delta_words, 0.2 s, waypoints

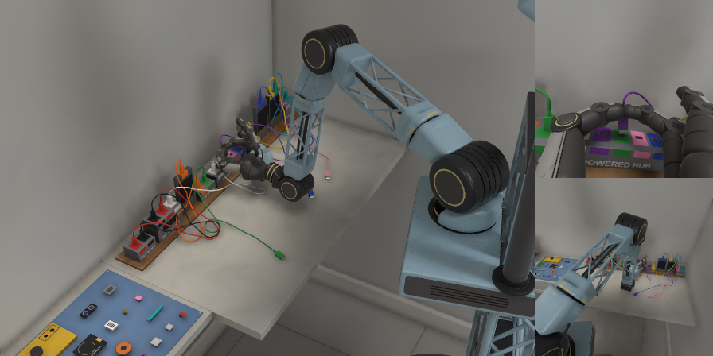R -159 1365 1925, -81 -9 58, 59 -20 78, 0, tips 0 -11 159, 30 95 176, 0 8 161, -30 96 176. Base. Camera 2290, -1 61 79, 100 2 0

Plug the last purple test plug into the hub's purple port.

R left 5 down 9 away 2 tipaway 0t500521485i500501499m500466472r500500500 B500500499
